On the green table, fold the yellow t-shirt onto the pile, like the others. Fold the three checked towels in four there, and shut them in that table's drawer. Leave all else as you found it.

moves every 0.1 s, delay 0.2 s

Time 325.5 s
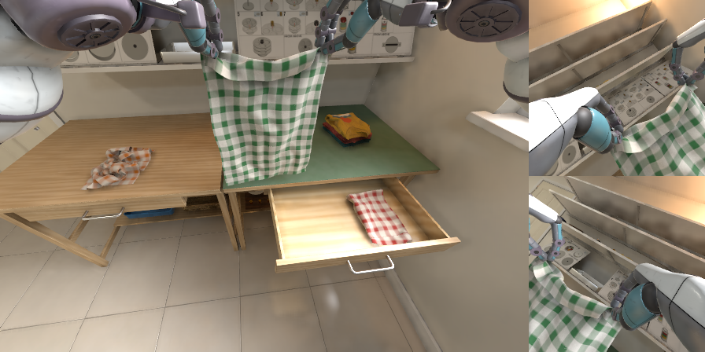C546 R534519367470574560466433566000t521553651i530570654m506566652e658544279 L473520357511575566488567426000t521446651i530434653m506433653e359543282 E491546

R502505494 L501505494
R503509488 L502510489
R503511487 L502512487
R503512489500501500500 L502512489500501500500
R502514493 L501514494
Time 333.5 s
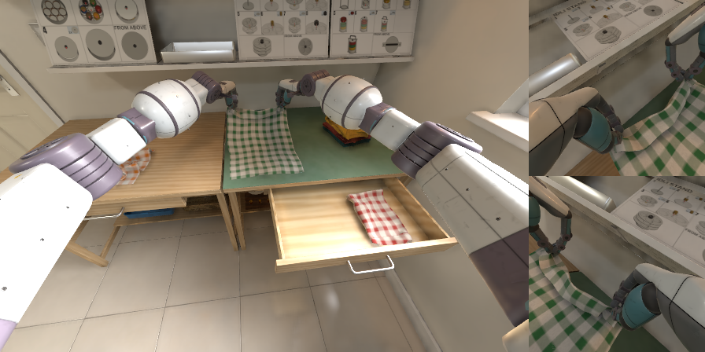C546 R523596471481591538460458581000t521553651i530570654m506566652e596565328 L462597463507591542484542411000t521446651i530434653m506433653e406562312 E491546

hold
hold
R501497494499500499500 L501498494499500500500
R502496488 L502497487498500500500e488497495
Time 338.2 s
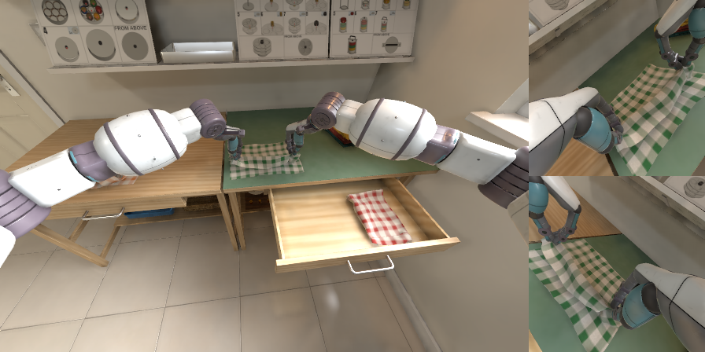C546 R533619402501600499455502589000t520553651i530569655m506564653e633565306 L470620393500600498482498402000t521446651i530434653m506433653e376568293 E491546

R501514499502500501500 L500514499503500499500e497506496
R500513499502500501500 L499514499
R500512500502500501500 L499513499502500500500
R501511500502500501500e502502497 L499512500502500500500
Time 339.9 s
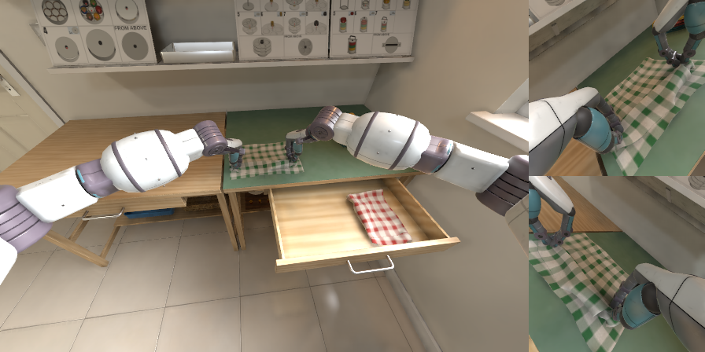C546 R533627403500600501456499590000t520553651i530569655m506564653e633569304 L470631392501600505482505402000t521446651i530434653m506433653e375575290 E491546

R499501512
R499501510
R500502508501500500500
R500503505502500501500
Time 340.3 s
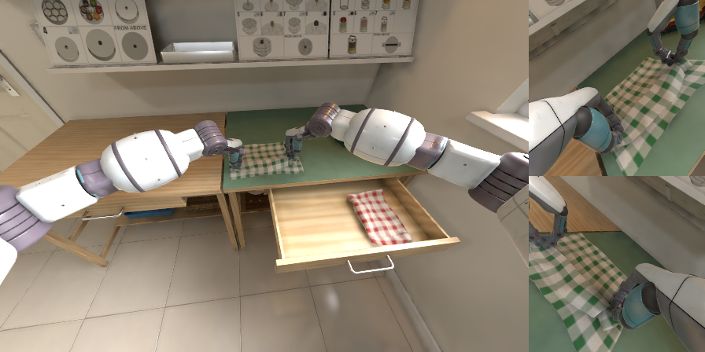C546 R532627407500600500456500590000t520553651i530569655m506564653e631569307 L469631392501600505482505402000t521446651i530434653m506433653e375575290 E491546

R501505503503500501500
R501506502503500501500
R501507501503500501500
hold
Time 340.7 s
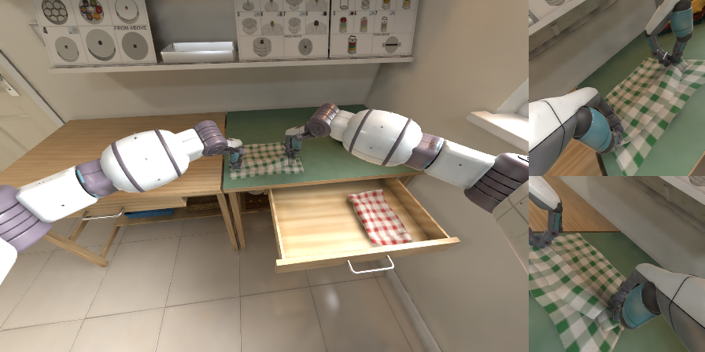C546 R533628410499600502456497590000t520553651i530569655m506564653e630570307 L470631392501600505482505402000t521446651i530434653m506433653e375575290 E491546

R501505500
L500500501
hold
hold
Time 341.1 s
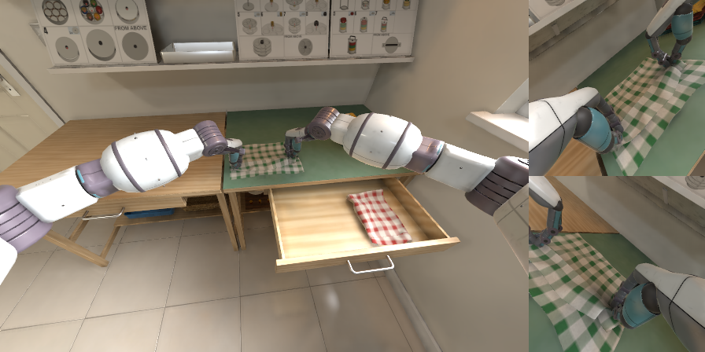C546 R533629410498600505456494590000t520556651i530569655m506564653e630571306 L470631392501600505482505402000t522446651i530434653m506433653e375575290 E491546

hold
R501502500500500500500
hold
R501502501501500501500 L500501501501500500500
R500502502502500501500 L500501502502500499500
R500501503502500501500 L500501502503499499500
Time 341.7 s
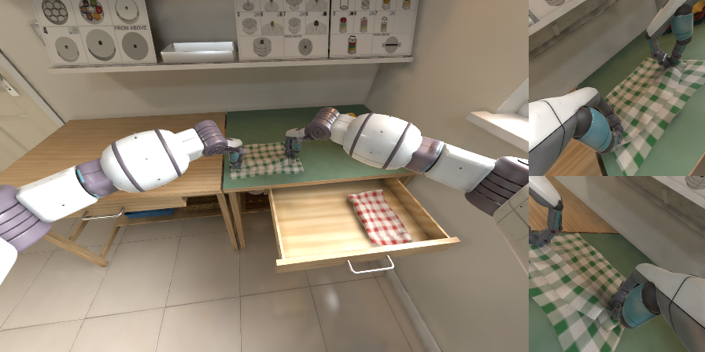C546 R532629410498600505456494590000t520556651i530569655m506564653e631571306 L470631392501600505482505402000t522446651i530434653m506433653e375574290 E491546

R499501503502500501500 L500500502503499500500m500503499
R499501502502500501500t502504499i499493497m500500499 L501501502503500500500t501494498i499504499m500502499
R499501502503500502500t502497501i500498499m500503501 Lt500503500i500499500m500498500
R500500502503500502500t501489502i500503500m500507501 L501501501502500499500t500509502i500495501m500495501
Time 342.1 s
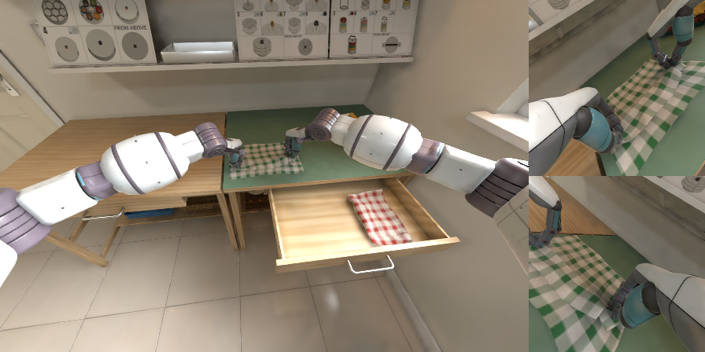C546 R532629411496600508456491589000t520556651i530568655m506564653e631572305 L470631393502600508483509402000t521446651i530434653m506433653e375576289 E491546

R500499501503500502500t500490503i500504501m500505502 L500500501503500499500t500509502m500496501
R500499501504500502500t500487502i500506501m500506501 L500501501504500499500t500511502i500493501m500494501
R500500500504500502500t500491502i500502501m500502501 Lt500505501i500497501m500498501
R500500499504500502500t500488501i500505500m500505500 L500500500503500500500t500505500i500495500m500495500
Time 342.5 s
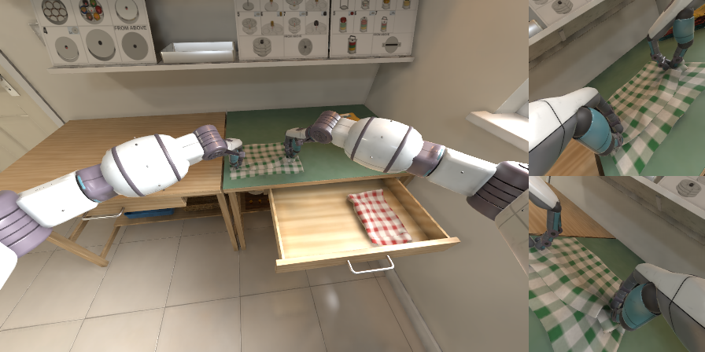C546 R532629412493599512456486589000t521549652i530570654m506570654e632573304 L470631394502599512483512402003t521453652i530430654m506429654e374577288 E491546

R501500499504500502500t500492501i500501500m500501500 L500500500503500500500t500502500i500498500m500499500
R502499496504500502500t500491500i500504500m500504500 L500500499503500500500t500505500i500495500m500496500
R503498493505500502500t500496500i500501500m500501500 L500500498503500499500t500503500i500499500m500499500
R505498490504500502500i500505500m500505500 L500500497t500506500i500496500m500495500
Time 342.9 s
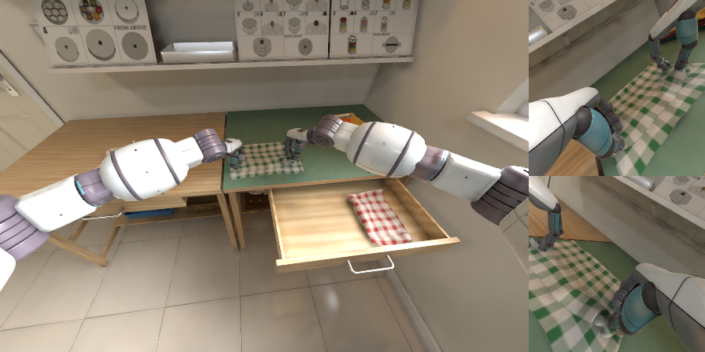C546 R532629412491598518457479588015t522538654i530574655m506574654e634575302 L470631394503599517483517403013t521459653i530425654m506425655e373578286 E491546

R505498489503500502500t500502500i500502500m500502500 L499499496502500500500i500499500m500498499
R504499491t500499500i500505500m500505500 L499500497t501508501i500495501m500495500
R503500491t500502500i500502500m500502500 L499501497i500498500m500498500
R503499492t500497500i500505500m500505500 L500501497t501509500i500495500m500495500
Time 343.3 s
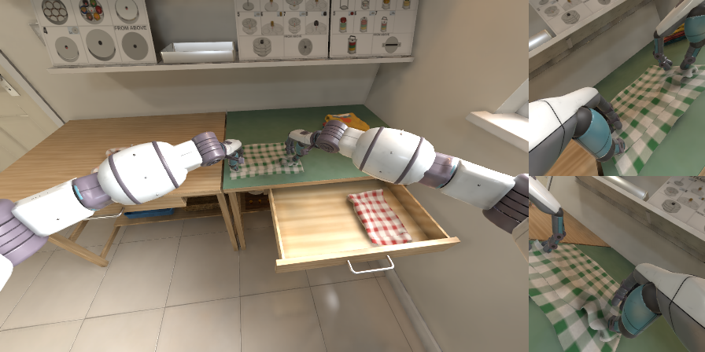C546 R533628409488596524458473587023t521535654i530578655m506578654e638576297 L470631393504598520483521404021t521463653i530422654m506421654e372580285 E491546

R503500492t500501500i500501500m500501500 L500502496t500506501i500499500m500499500
R503500493t500497500i500504500m500504500 L500502495t500510500i500495500m500496500
R503500493t500500499i500501500m500501500 L500501495t500508501i500497500
R503500493t500496500i500504500m500504500 L499502496t500512500i500494500m500494500
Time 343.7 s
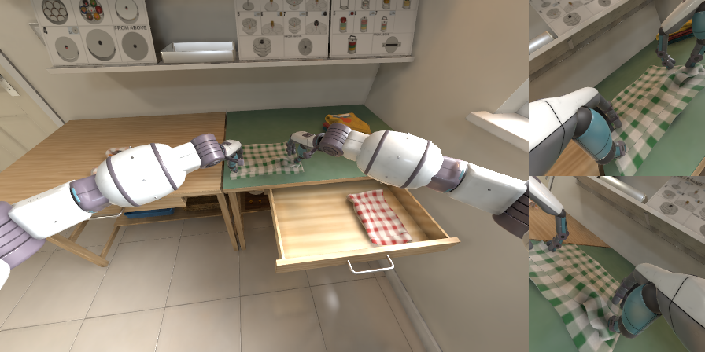C546 R535628405488596524458473586027t521534654i530582655m506582654e640576294 L470631392504598521483521404029t522467653i530418655m506417654e371580284 E491546

R502500494t500493500i500506500m500506500 L499502496t500513500i500493500m500494500
R501500497t500492500i500507500m500507500 Lt500513500i500493500
L500503499t500511501
Li500499500
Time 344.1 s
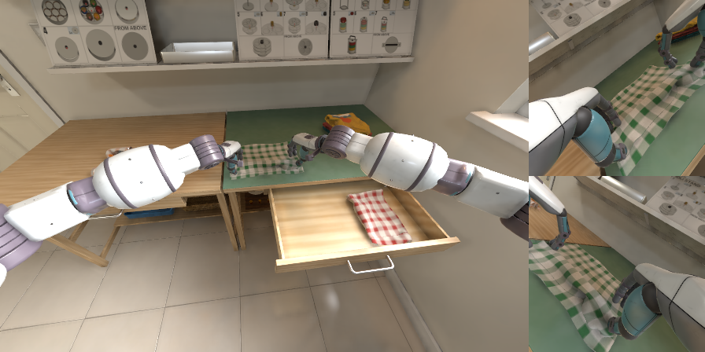C546 R536628402488596524458473586033t521532653i530585655m506585654e642575292 L469630390504598521483521404040t522473652i530412655m506412654e370580283 E491546

Rm500501500 Li500501500
Lt499506501
hold
R500499500 Lt499505501
R499495501 L500503499
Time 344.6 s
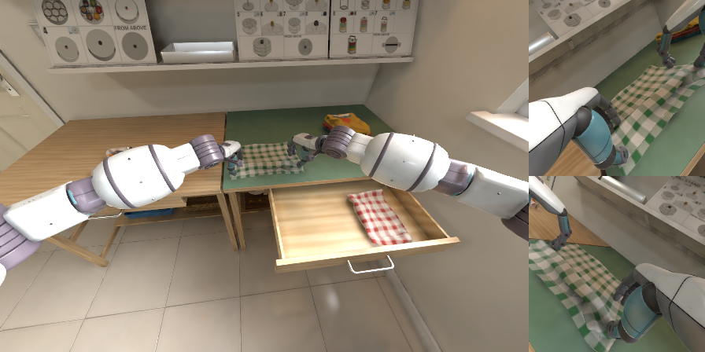C546 R536628402488596524458473586044t521526653i530590655m506590655e642575292 L469630390504598521483521404047t522477653i530409654m506410654e370580283 E491546

R498492502501500500500 Lt499505501
R495491501 Lt500504501
R494493499 L500502500
R491496497
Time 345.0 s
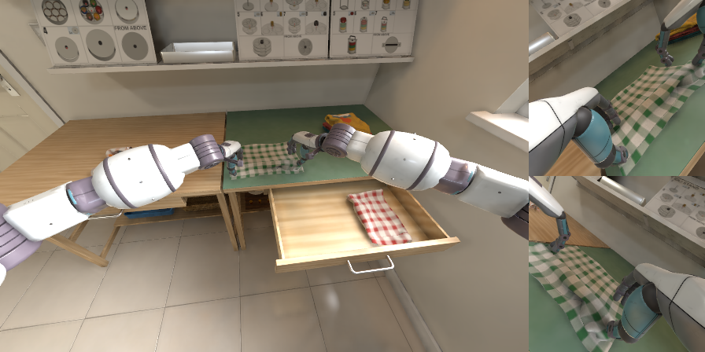C546 R535625402488596525458472586044t521526653i530590655m506591655e642575292 L469630390504598521483521404047t521477653i530409654m506410654e370580283 E491546

R489500495500501500500 Lt500503501
R486501493500502499500
R484500491500502499500 Lt500502500
R485500492500502500500
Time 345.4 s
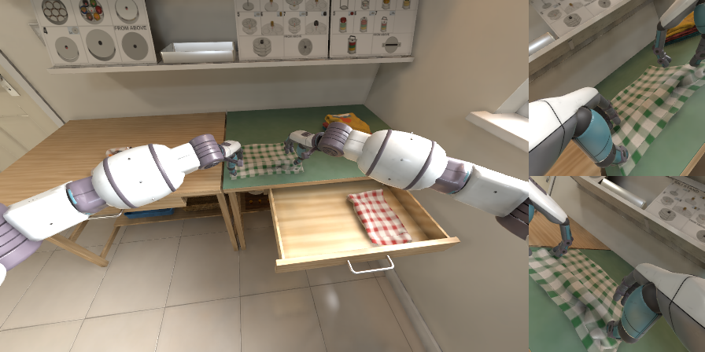C546 R531624401488596525459472587044t521526653i530590655m506591655e641576294 L469630390503598521483521404047t521477654i530409654m506410654e371580283 E491546

R487502495500502500500 Lt500502500
R489505498 Lt500501500
R491508499499501500500e494503505
R493509499499501500500
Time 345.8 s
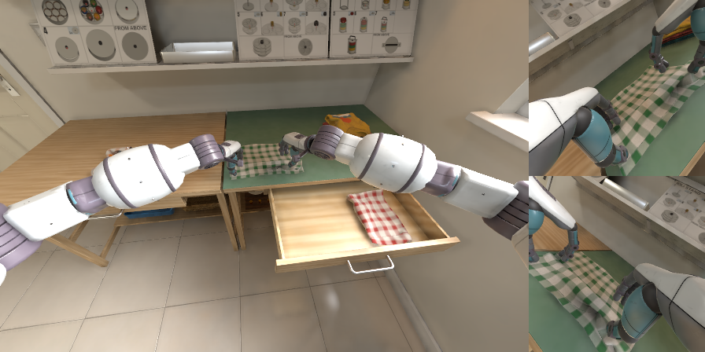C546 R525624398489596525461472588044t521526653i530590655m506591655e638579295 L469630390503598521483521404046t521476654i530409654m506410654e371580283 E491546

R494509499499501499500 Lt500501500
Lt499500500
hold
hold
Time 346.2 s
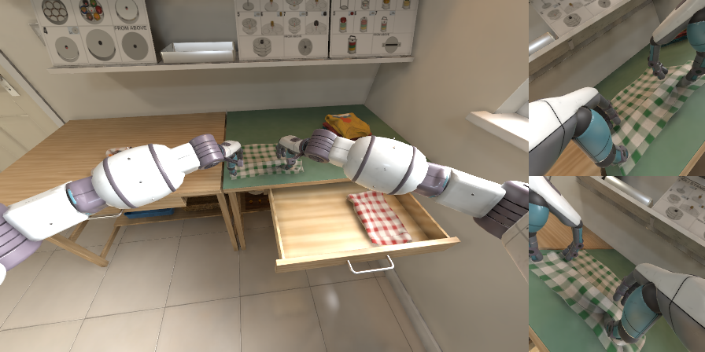C546 R522628397490597524462474589044t521526653i530590655m506591655e635581297 L469630390503598521483521404046t521476654i530409654m506410654e371580283 E491546

R500501501 Lt500499500
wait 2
R500501500
L500502500t500499500
R500502501
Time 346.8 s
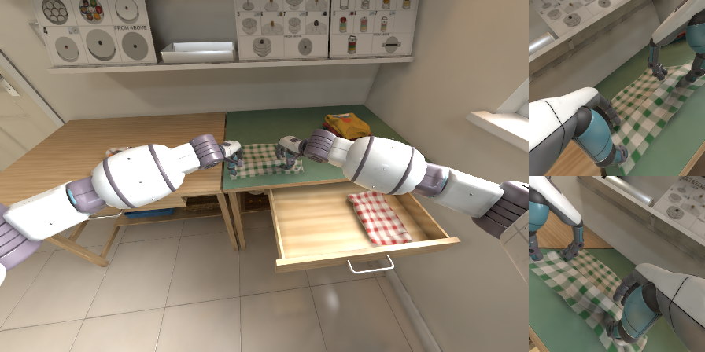C546 R522628397490597524462474589044t521526653i530590655m506591655e635581298 L469630390504598520483521404046t521476653i530409654m506410654e371580283 E491546

R500502501 Lt500499500
R500502500 L500501500
R501501498 L500501499
R501501496 L500502498t500499499
R501502495t500499500 L500502496
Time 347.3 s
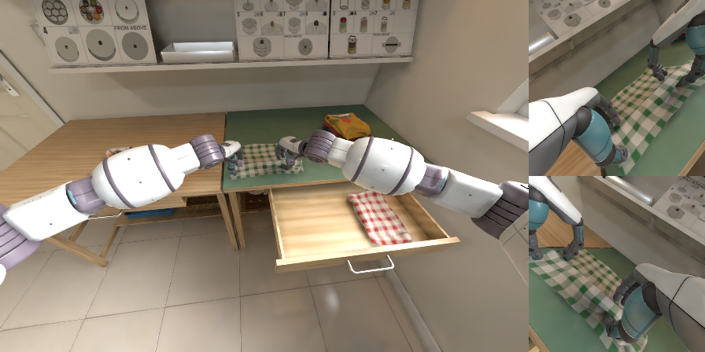C546 R522629397490597524462474589044t521526653i530590655m506591655e635581297 L469630390503598520483521404045t521475653i530409654m506410654e370580283 E491546

R501502494 L500502496
R501502494 L500501497
R501502494t500497501 L500501497t501502501
R502502494t500496501 L500501496t501503501
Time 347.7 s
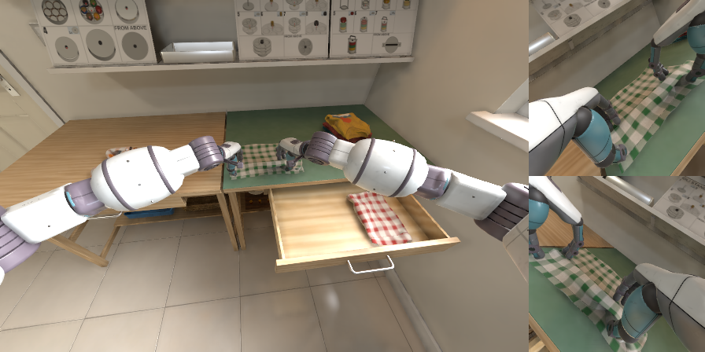C546 R523629395490597524462474589042t521528653i530590655m506591655e636581296 L469630388504598521483521404042t521472652i530409654m506410654e370580282 E491546

R502502494 L500502496499500500500
R501502494t500494501 L500502496t500504501
R501502494t500493501 L500502497t500505501
L500502498t500506501
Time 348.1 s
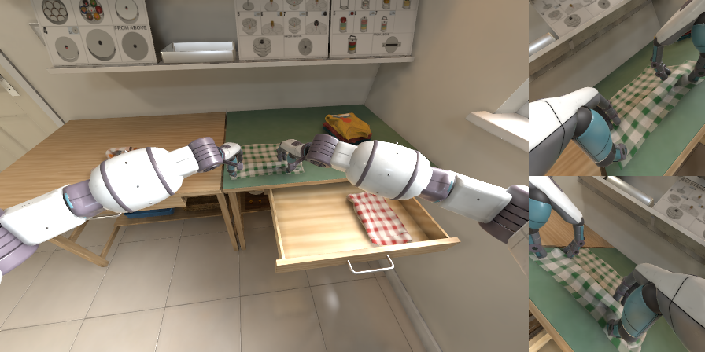C546 R523629393490597524462474589041t521529653i530590655m506591655e637581295 L469630387504598520483521404041t521471653i530409654m506410654e369581282 E491546

Rt500492501
Rt500492501 Lt500507501
Rt500491501
R500501500 L500501500t500508501
R501495500498500500500t500490501 L500499499
R502488501497500499500 L500497499501500500500t500507501
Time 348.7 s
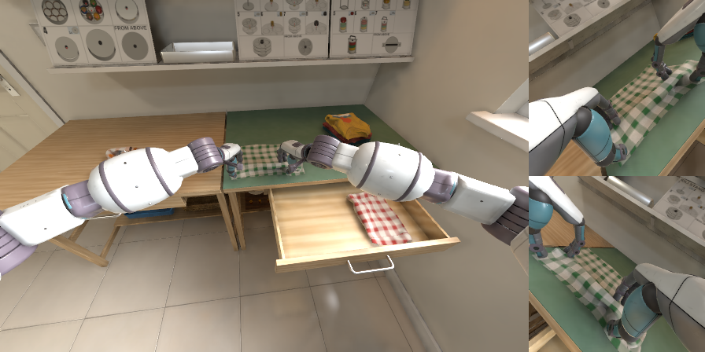C546 R524629392490597524462474589042t521528653i530590655m506591655e638581294 L469630386504598520483520403042t521472653i530409654m506410654e369581281 E491546

R502485504496500499500t500497500 L500494500
R501488506496500499500t500504499 L500492501t500502500
R502494510495501498500t500506499 L500490502500501500500t500497499
R503498516494503497500 L500490504499503500500t500495499
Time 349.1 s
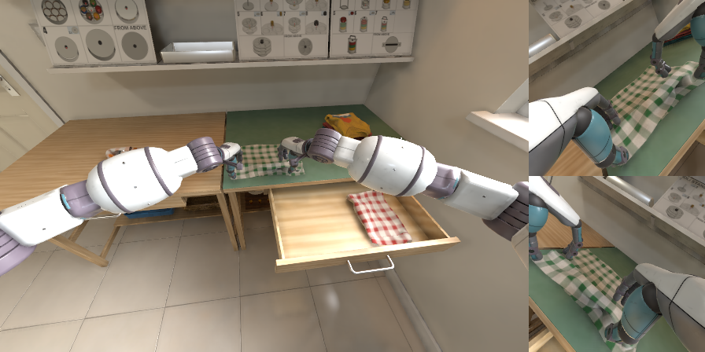C546 R524625392491597520462478590051t521519654i530590655m506591655e638579296 L469629386504598521483521404049t521479654i530409654m506410654e369580281 E491546

R502499524494504498500t500503500 L499489507499504500500
R502500529494505498500e481495520 L498489510498506500500
R503501530494505497500 L498488511498507500500
R502501529495504498500 L498488511498508501500
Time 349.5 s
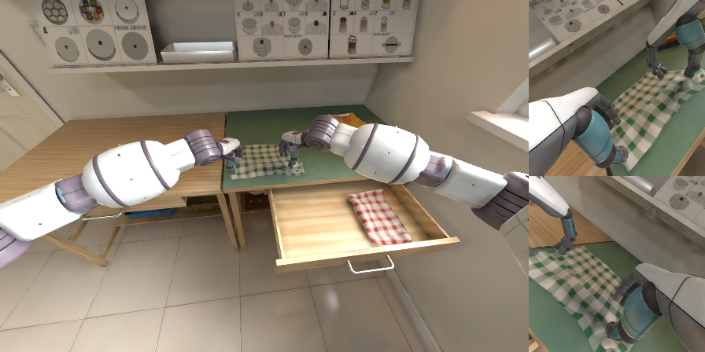C546 R525623398494599513464486592046t521524653i530590655m506591655e633577301 L469624387504598520480520404046t521476653i530409654m506410654e368578282 E491546

R500503525496503499500 L498489511498508500500
R501506521498502499500 L498491512499508500500e500486506
R501509518498502499500 L498492512499507500500
R500510516499502499500 L498493511499507500500
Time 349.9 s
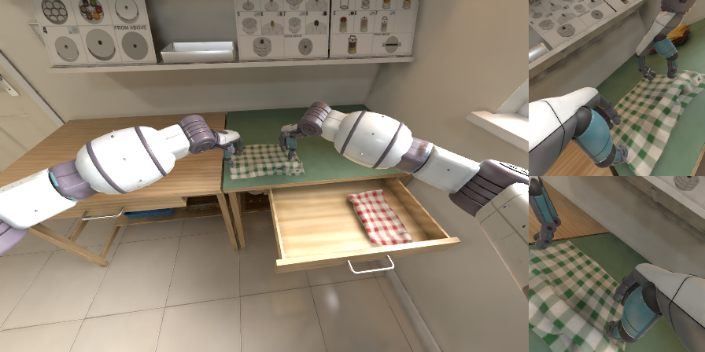C546 R526624410498600504470495595045t521525653i530590655m506591655e625576309 L469619392505599516469517406045t521475653i530409654m506410654e369572285 E491546

R499510515499501499500 L498493510499507500500
R499510512 L498495509499506501500
R500506507 L499496506
L500499502500501500500
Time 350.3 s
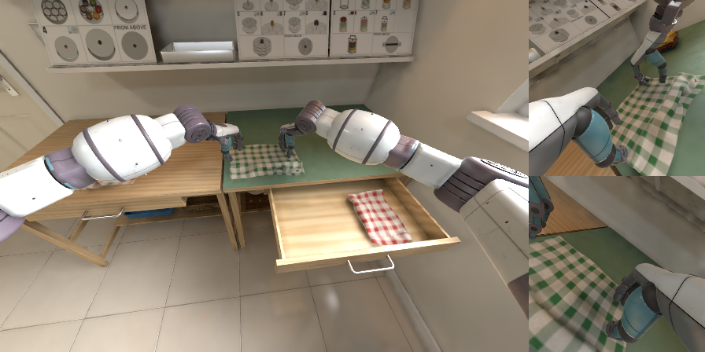C546 R527628417499600501472498596045t521525653i530590655m506591655e619577312 L468616396506599514458515410045t521475653i530409654m506410654e369567287 E491546

hold
hold
hold
hold
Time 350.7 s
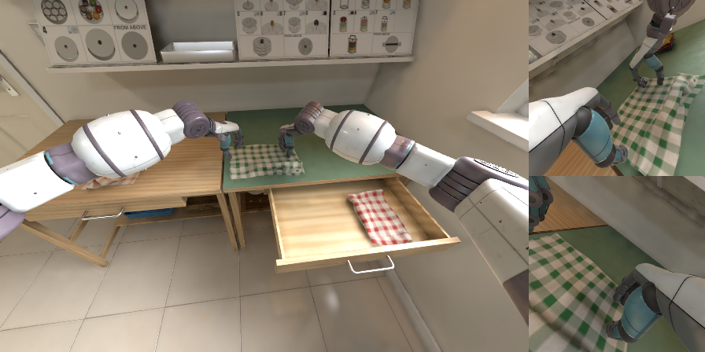C546 R527630419499600501472498596045t521525653i530590655m506591655e618578313 L468615398506599513456514412045t521475653i530409654m506410654e370566288 E491546

hold
R500501500
hold
hold
R499501500
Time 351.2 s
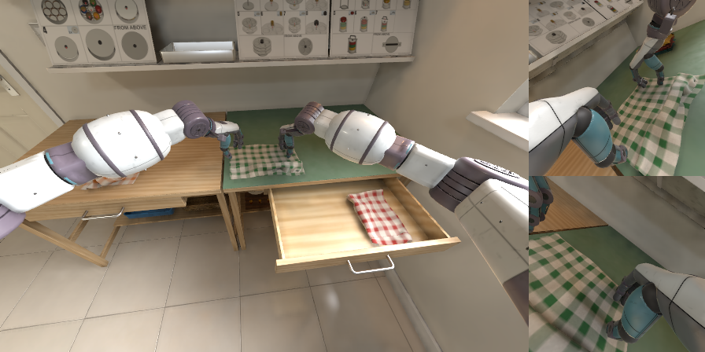C546 R527630419499600502472498596045t521525653i530590655m506591655e618578313 L468615398506599513456514411045t521475653i530409654m506410654e370566288 E491546

R499501503
R499501505
R499501506
R499501507
R500501507
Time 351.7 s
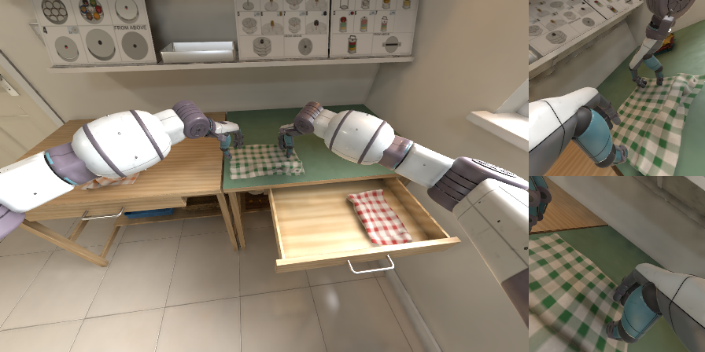C546 R526630420499600502472498596045t521525653i530590655m506591655e617578313 L468615398506599513456514411045t521475653i530409654m506410654e370566288 E491546

R500501507
R500501507t500502500
R499501507
R499501506
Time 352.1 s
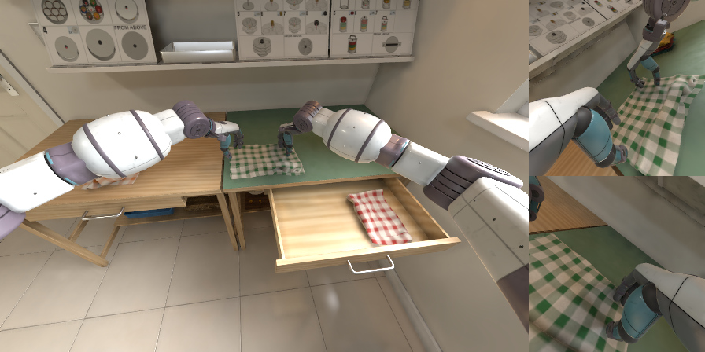C546 R526630423499600501472499596046t521524653i530590655m506591655e615578315 L468615398506599513456514411045t521475653i530409654m506410654e370566288 E491546

R499501506
hold
Rt501502499
hold
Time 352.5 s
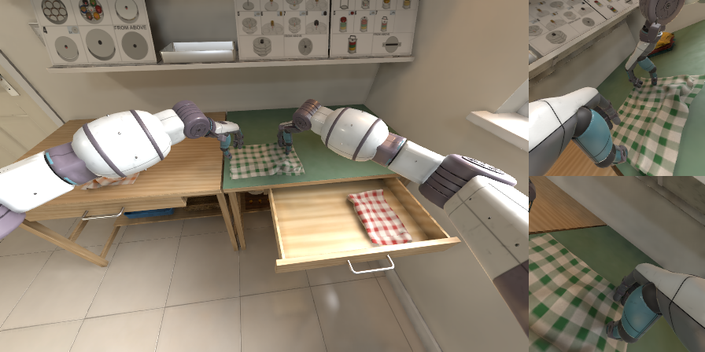C546 R526630426499600501472499596045t521525654i530590655m506591655e613578316 L468615398506599513456514411045t521475653i530409654m506410654e370566288 E491546

hold
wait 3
R500494498500499500500t500499501i500501500 L500500502499504500500m500499500
R500487496500497500500t500498501i500502500m500501500 L499500503499508500500t500501500i500499500
R499484495500496500500 L499500504499510500500
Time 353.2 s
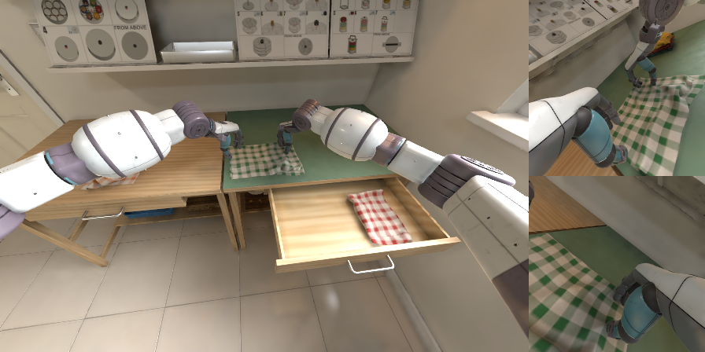C546 R526630426499600502472498596043t522527653i530590655m506591655e613578316 L468615398506599513456514411045t521475653i530409654m506410654e370566288 E491546

R499484494500496500500 L499501504500510500500m500499500
R498485493500495500500t500499500 L499501504500510500500
R498486492500495500500 L499501504499509500500e503495504
R498490491500494500500 L499500504499509500500
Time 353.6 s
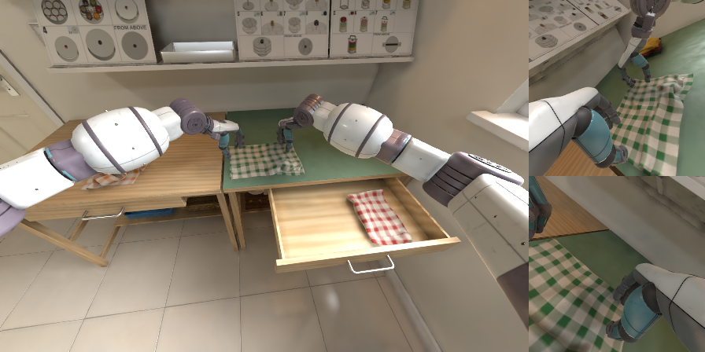C546 R525624424499600502467498594046t522525654i530592655m506591655e615576315 L467616399507599511444513418047t521476653i530409654m506409654e370565289 E491546

R498492490500493500500 L499500503499509500500
R496496488499492500500 L499502503499509500500
R495497486499490500500 L499502503500510500500
R494498483499489500500 L499502503500510501500
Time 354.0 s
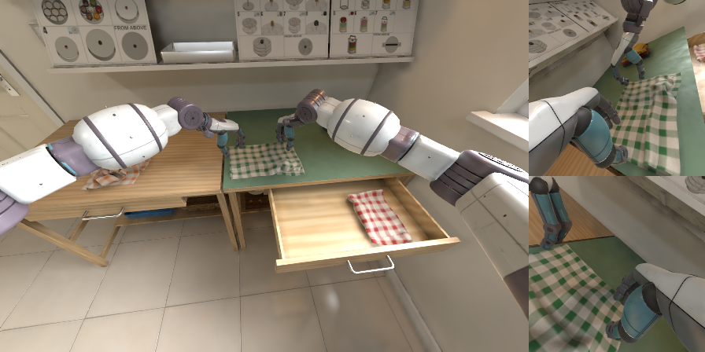C546 R524620420499600502459498591047t521524653i530592655m506591655e618574314 L467616401508599509433512427047t521476653i530409654m506408654e372564291 E491546

R493498480499488500500e508495496 L499502503499510501500
R490497477499486500500 L500501503499510501500
R488497475499485500500 L499502503500510500500
R486499473498483499500 L499503503500509500500
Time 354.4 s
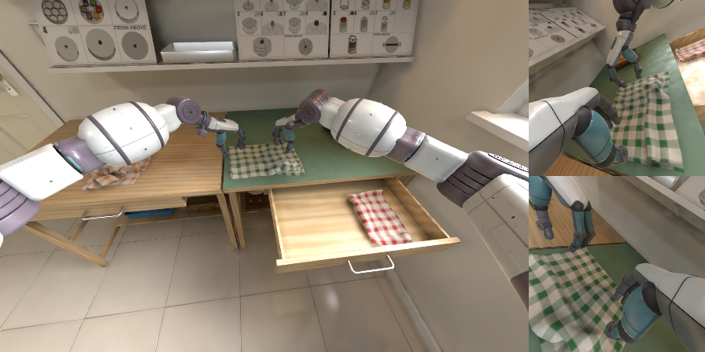C546 R522619413500600502444499583047t521524653i530592655m506591655e621573313 L467617402509599507422511438047t521476653i530409654m506408654e375565292 E491546

R485499472498483499500 L499503503499509501500
R483498472498483500500 L499503502499509501500
R482499472498482500500 L500503502499509501500
R481499474498482499500 L500502503500508501500
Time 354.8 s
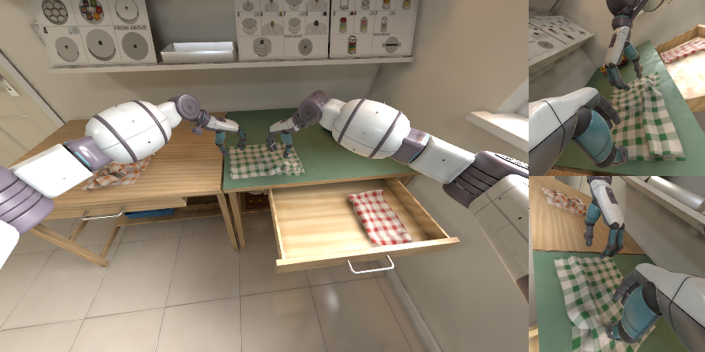C546 R516618401501600501426500567047t521524653i530592655m506591655e623573312 L466618403509599505414510450047t521476653i530409654m506408654e378567295 E491546

R480499475498483499500 L500501503500508500500
R479499478499484499500e491499507 L499502502500507500500e507499506
R479500480499485499500 L499503502500506500500
R478500482499486499500 L499502502500505501500
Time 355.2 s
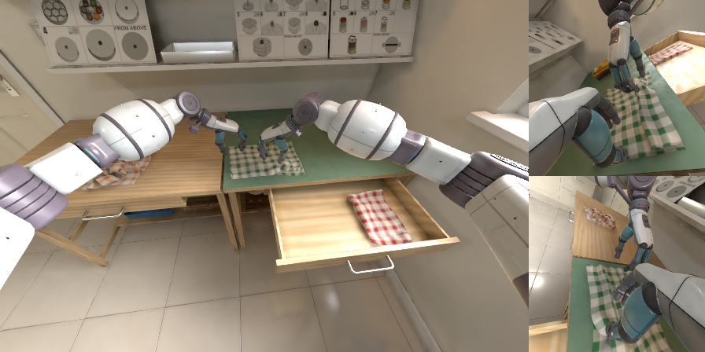C546 R508617390502600499411502546047t521524653i530592655m506591655e621574313 L466619404509600503408510461047t521476653i530409654m506408654e382569297 E491546

R478502484499487499500 L499503502500505501500
R477502486499488499500 L500502502500504500500
R476503486499489499500 L500503502500504500500
R475502487499489499500 L500502502500504500500
